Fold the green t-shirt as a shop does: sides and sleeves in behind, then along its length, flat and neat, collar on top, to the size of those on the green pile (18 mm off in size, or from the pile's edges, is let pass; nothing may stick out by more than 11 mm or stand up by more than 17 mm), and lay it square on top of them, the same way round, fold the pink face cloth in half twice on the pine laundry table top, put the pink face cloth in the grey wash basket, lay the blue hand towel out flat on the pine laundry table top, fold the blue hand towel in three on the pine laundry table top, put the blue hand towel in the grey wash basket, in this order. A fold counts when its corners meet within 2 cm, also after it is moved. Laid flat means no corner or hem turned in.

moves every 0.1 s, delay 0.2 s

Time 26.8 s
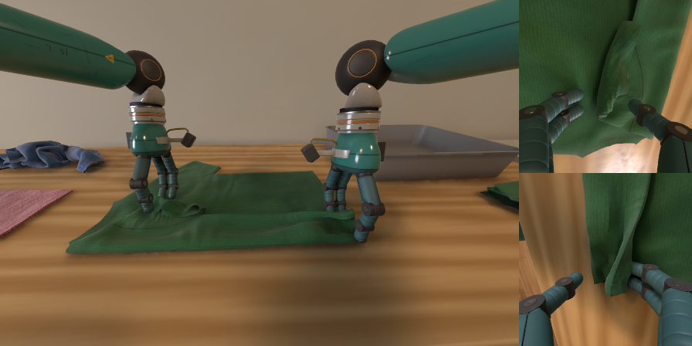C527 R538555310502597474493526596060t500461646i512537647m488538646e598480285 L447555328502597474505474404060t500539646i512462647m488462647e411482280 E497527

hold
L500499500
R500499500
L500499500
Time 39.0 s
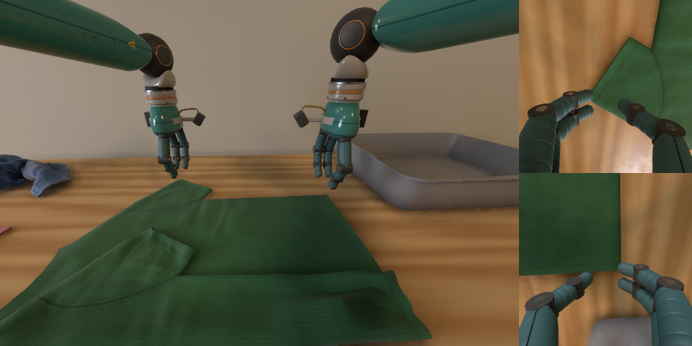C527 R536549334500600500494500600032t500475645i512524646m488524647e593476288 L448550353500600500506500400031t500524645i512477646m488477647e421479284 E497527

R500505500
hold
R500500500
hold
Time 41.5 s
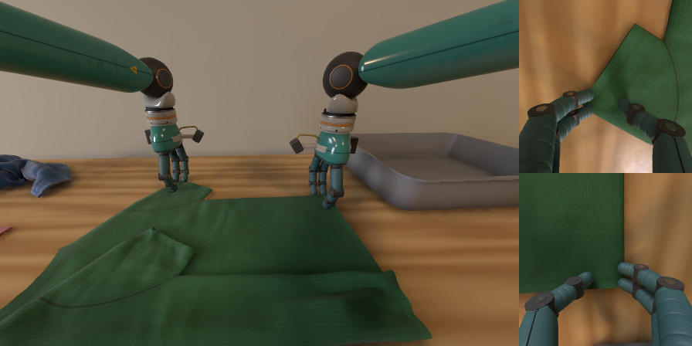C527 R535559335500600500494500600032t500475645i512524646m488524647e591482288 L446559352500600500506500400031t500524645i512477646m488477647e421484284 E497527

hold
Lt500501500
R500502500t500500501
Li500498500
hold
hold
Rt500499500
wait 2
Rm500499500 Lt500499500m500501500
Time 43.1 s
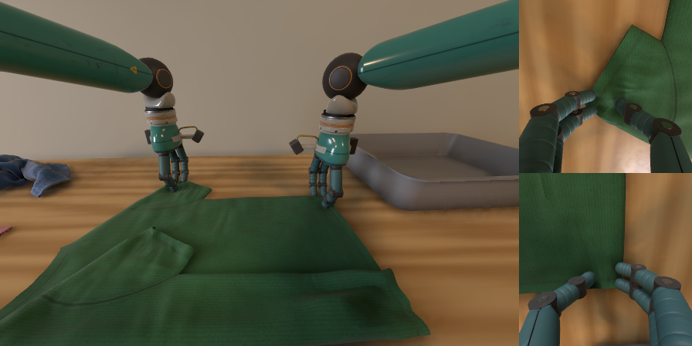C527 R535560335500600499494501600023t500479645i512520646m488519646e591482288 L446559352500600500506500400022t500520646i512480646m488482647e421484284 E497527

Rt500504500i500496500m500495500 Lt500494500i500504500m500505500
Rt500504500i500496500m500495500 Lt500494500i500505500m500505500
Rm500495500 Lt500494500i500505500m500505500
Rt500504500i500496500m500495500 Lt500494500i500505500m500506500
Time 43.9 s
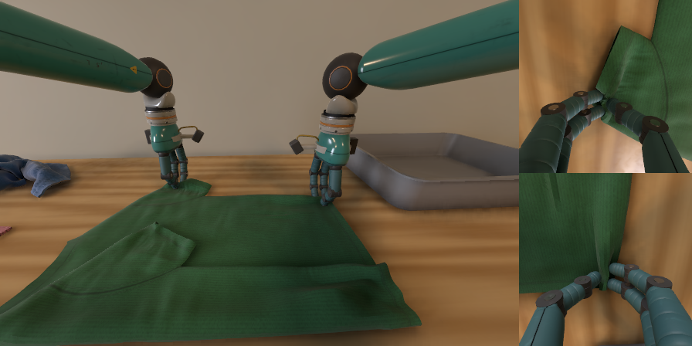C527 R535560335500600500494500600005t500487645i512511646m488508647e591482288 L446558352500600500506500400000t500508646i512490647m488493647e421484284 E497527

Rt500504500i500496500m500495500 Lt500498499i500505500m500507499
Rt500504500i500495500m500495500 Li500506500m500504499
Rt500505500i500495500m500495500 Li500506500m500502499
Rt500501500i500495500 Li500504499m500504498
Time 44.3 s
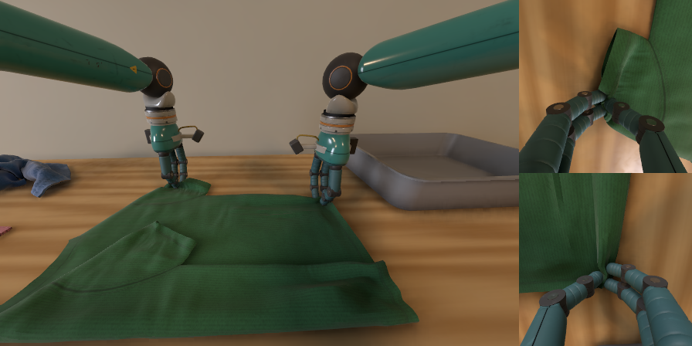C527 R535559335500600500494500600000t500489646i512508647m488504647e591482288 L446558352500600500506500400000t500508647i512494647m488495648e421484284 E497527

Ri500494500 Lt500492496i500504497m500507497
Rt500500499i500493499m500497498 Lt500487494i500508495m500511495
Rt500506498i500496498m500495498 Lt500484492i500510494m500513494
Rt500511496i500494496m500491496 Li500510495
Rt500516493i500491494m500488494
Rt500516493i500490495m500487494
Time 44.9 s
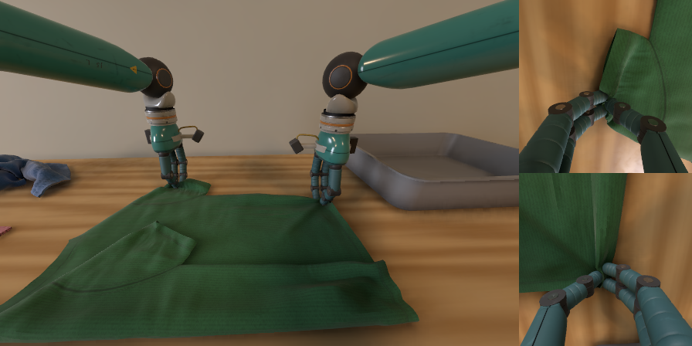C527 R535559335500600500494500600000t500489646i512504646m488503647e591482288 L446558352500600500506500400000t500507646i512495646m488495647e421484284 E497527

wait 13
R501500500 L500498500
R501497499 L500495499
R500494499 L500493498
R500492499 L500492498
R500493499 L500492498
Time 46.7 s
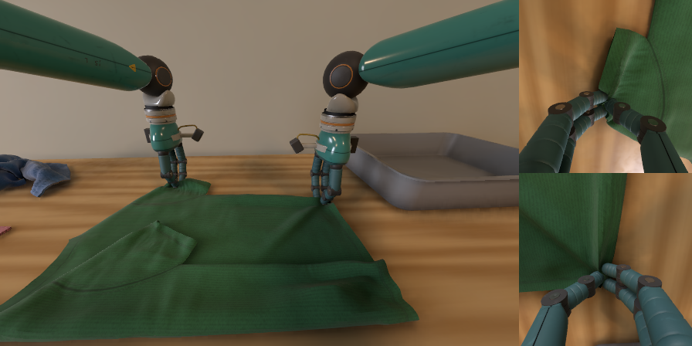C527 R535558334500600500494500600000t500490646i512504646m488503648e592481288 L446557352500600500506500400000t500507646i512495646m488495647e420482283 E497527

R500494499 L500493498
hold
hold
hold
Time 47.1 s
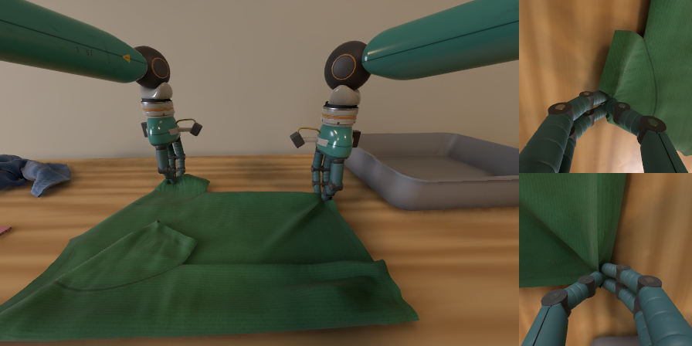C527 R535555334500600500494500600000t500490646i512504646m488503648e592480288 L446554351500600500506500400000t500507646i512495646m488495647e418481283 E497527

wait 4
L500500500
R500499499 L500497499
R500498499 L500493498
R501497499501500500500 L500490497
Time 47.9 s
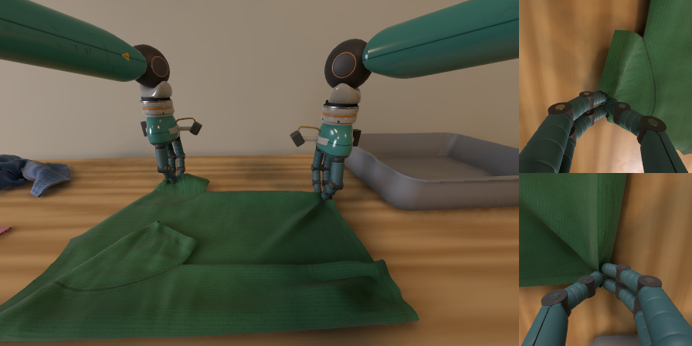C527 R535555334500600500494500600000t500490646i512504646m488503648e592480288 L446553351500600500506500400000t500507646i512495646m488495647e418480283 E497527

R501497498 L500487495501500500500
R500496497501500500500 L501484493
R500495496501500500500 L500482490
R501494495501500500500 L501480486501500500500
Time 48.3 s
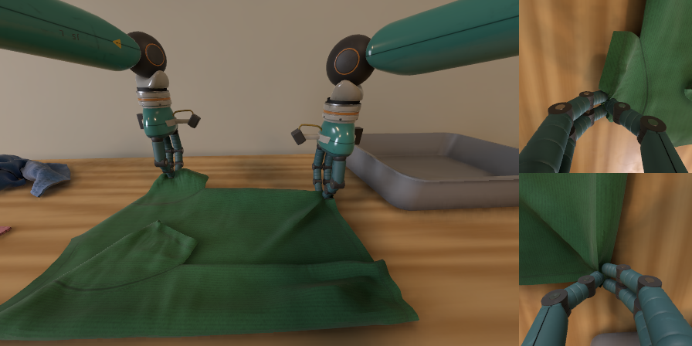C527 R535554333500600501494499600000t500490646i512504646m488503648e593479288 L446547349500600501506501400000t500507646i512495646m488495647e413477282 E497527

R500494494501500500500 L501478482
R500494492501500500500 L501478479501500500500
R501495491501500500500 L501480477
R501495490501500500500 L501482474501500500500
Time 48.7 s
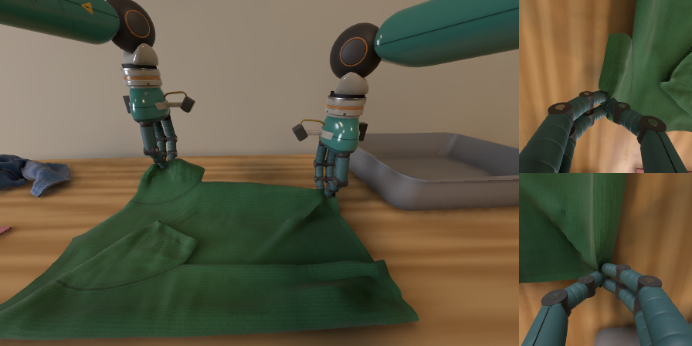C527 R535551330500600503494497600000t500490646i512504646m488503648e596477287 L447538341500600503506503400000t500507646i512495646m488495647e405471279 E497527

R500496489501500500500 L501485472
R501497489501500500500 L501488471501500500500
R501498489501500500500 L502491470
R501499489502500500500 L502494468500500500500
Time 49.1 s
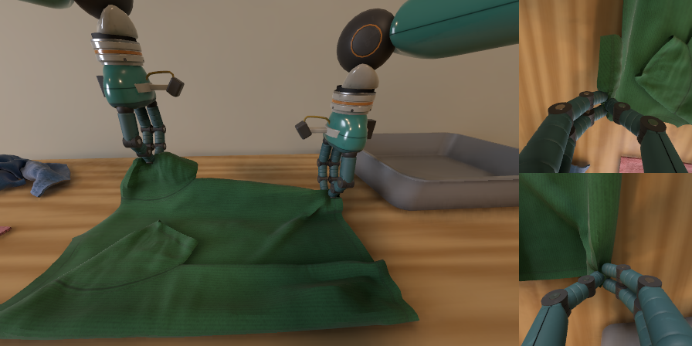C527 R536549326500600505494495600000t500490646i512504646m488503648e599476285 L447531329499600506506506400000t500507646i512495646m488495647e396467273 E497527

R501499488e507495497 L501497468501500500500
R500500487501500500500 L501500468
R500500488 L502503468
R501502488501500500500 L502505469501500499500
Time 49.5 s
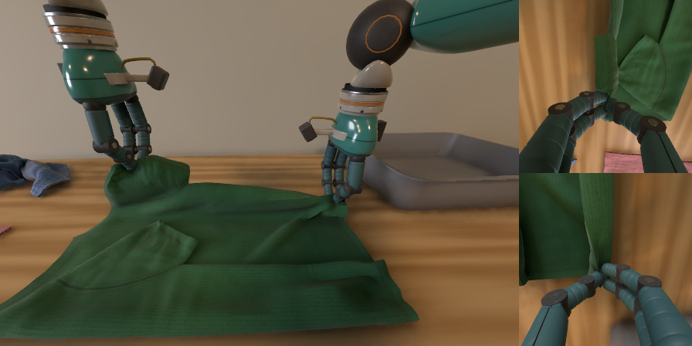C527 R536548321500600507494493600000t500490646i512504646m488503648e602474284 L448529315499600508506508400000t500507646i512495646m488495647e389465268 E497527

R501503489 L502508470
R501504489501500500500 L501512470501500500500
R501504490502500500500 L501515472
R501505490 L502518474501500500500
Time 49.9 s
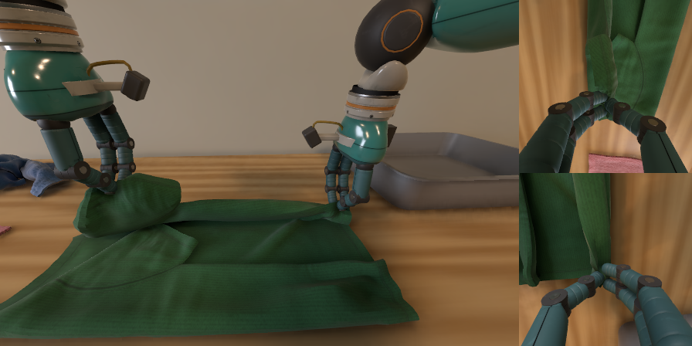C527 R536550315500600510494490599000t500490646i512504646m488503648e604474282 L449533300499599510506510401000t500507646i512495646m488495647e384466263 E497527

R501506491501500500500 L501519476
R500507492501500500500 L501521478
R500507493 L501523481501500500500
R500506494501500501500 L501522485e499510498
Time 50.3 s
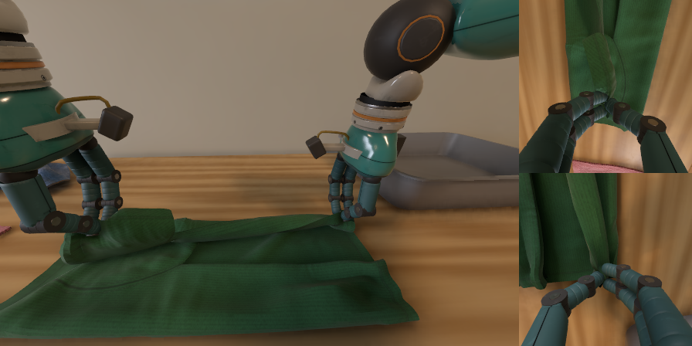C527 R537552311500599511494489599000t500490646i512504646m488503648e606476281 L450542290499599511506511401000t500507646i512495646m488495647e381470260 E497527

R500505496502500500500 L501520489501500500500e500508499
R501505497 L501517492
R500505498 L500515494501500500500
R500504499 L500511497
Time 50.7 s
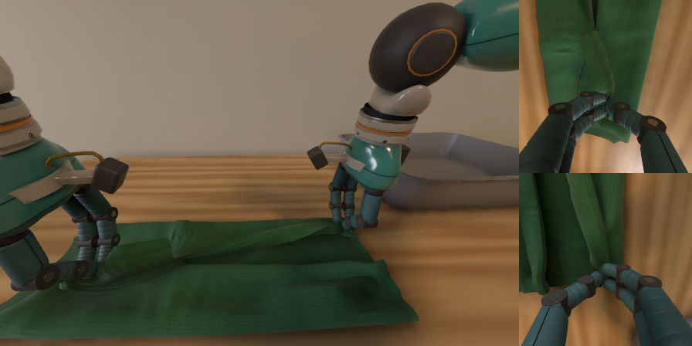C527 R537554310499599513494487599000t500490646i512504646m488503648e606477281 L450550286499599513506513401000t500507646i512495646m488495647e381474259 E497527

R500502499501500500500 L500508498
L500504499
hold
hold
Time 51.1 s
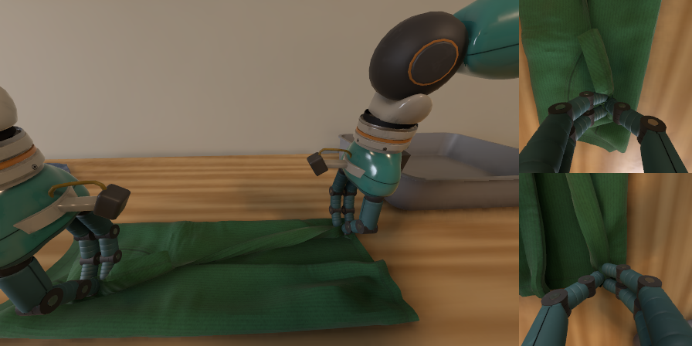C527 R537555309499599514494486599000t500490646i512504646m488503648e607478280 L450554285499599514506514401000t500507646i512495646m488495647e381477259 E497527

hold
R500500501499500500500 L500496503499500500500
R500499501498500500500 L500491506498500500500
R500497502496500500500 L499486512496500500500
R500497504495500500500 L499482516494500500500
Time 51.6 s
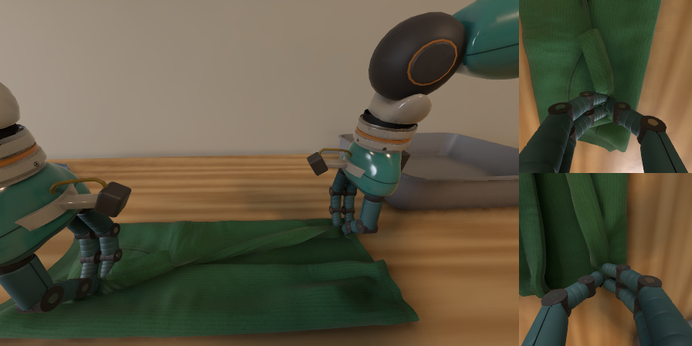C527 R537555310500599512494488599000t500490646i512504646m488503648e606478281 L450551287499599511506511401000t500507646i512495646m488495647e381476259 E497527

R500497507495500500500 L499479519493500500500
R499496508495500500500 L499478522493500500500
R499496509495500500500 L499479524495500500500
R500497509495500500500 L499481526
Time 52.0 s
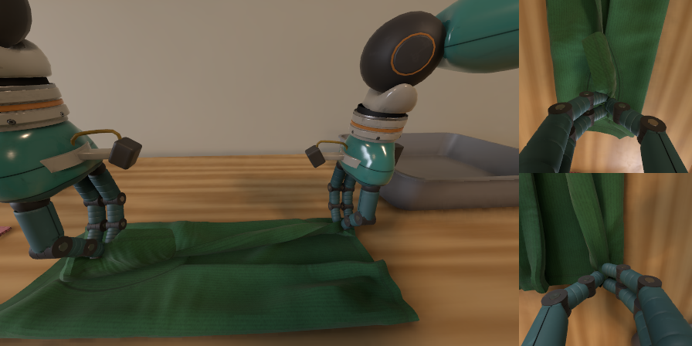C527 R537554312500600505494495600000t500490646i512504646m488503648e604477282 L450543294500600502506502400000t500507646i512495646m488495647e383470262 E497527

R500497511 L498482528499500500500
R499496514499500500500 L498482531
R499497516 L498486533
R499498517 L498491533
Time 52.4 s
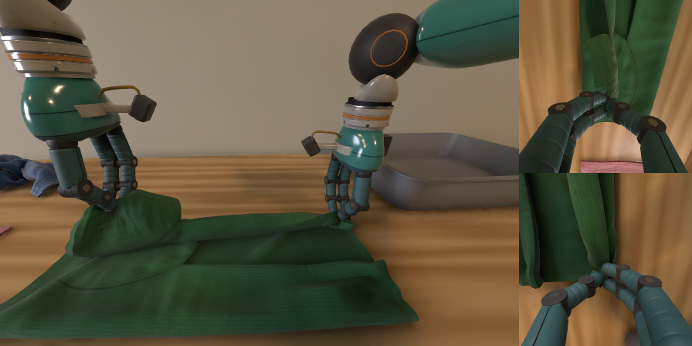C527 R536552318500600500494500600000t500490646i512503646m488503648e602477284 L449534308500600500506500400000t500507646i512495646m488495647e387467266 E497527

R499500516e491498505 L499494532
R499500515 L499496530501500500500
R499500512 L498499524
R499501507 L499500516
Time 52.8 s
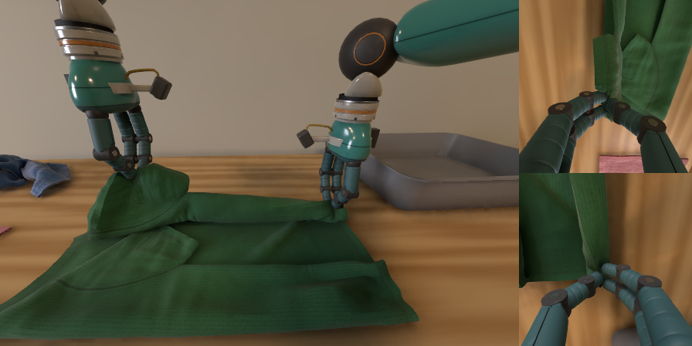C527 R536552324500600500494500600000t500490646i512503646m488503648e598476285 L448532320500600499506499400000t500507646i512495646m488495647e393467271 E497527

L500501505
R501500499 L500502495
R501501497 L500505487
R500501495 L501507482
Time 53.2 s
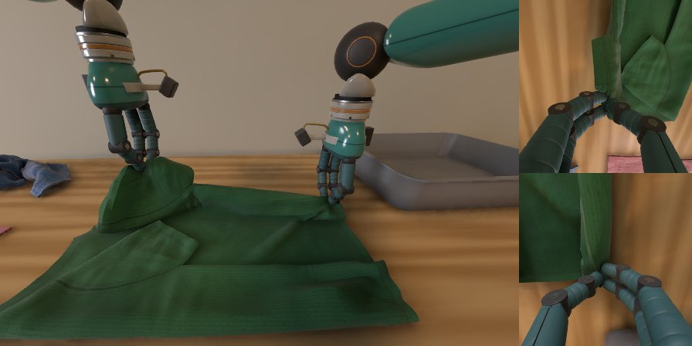C527 R536552325500600500494500600000t500490646i512503646m488503648e597477286 L448532322500600500506500400000t500507646i512495646m488495647e394468272 E497527

R500502494 L501509480
R501502494 L501510479
R501502494 L501511479e492500494
R500502494 L501512479
